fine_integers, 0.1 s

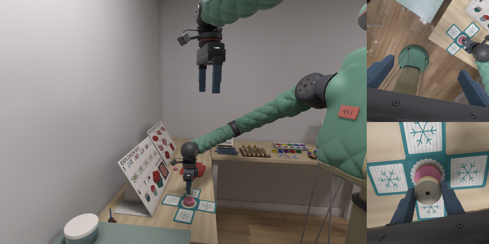R 619 -389 931, 0 0 -100, -33 -95 -1, 42. L 632 -111 1444, 0 0 -100, 0 -100 0, 110. Base. Camera 824 419 1457, -21 -96 -20, -98 21 0
61947,-38913,93145,-30934,5191,-42,4226,63230,-11061,144408,-31390,-3,23,11000,0,0,0

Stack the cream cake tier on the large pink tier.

61974,-38929,91784,-30924,5185,-26,4003,63258,-11027,144398,-31387,-6,23,11000,-2,1,-1
